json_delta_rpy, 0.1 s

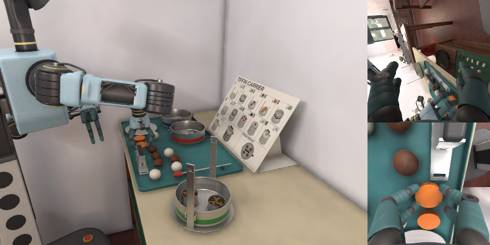R 391 -70 18, 0 0 -100, -94 33 0, 34, tips 20 -25 130, 19 26 131, -19 26 131, -19 -25 131. L 218 6 107, -20 -89 -42, 27 36 -89, 112, tips 19 66 131, 19 -66 131, -19 -66 131, -19 66 131. Base. Camera -61 -971 523, 56 74 -38, 79 -61 -1

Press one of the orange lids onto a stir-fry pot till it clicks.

{"right": {"position": {"x": -0.5, "y": -3.5, "z": 12.5}, "grip": 0.17}}
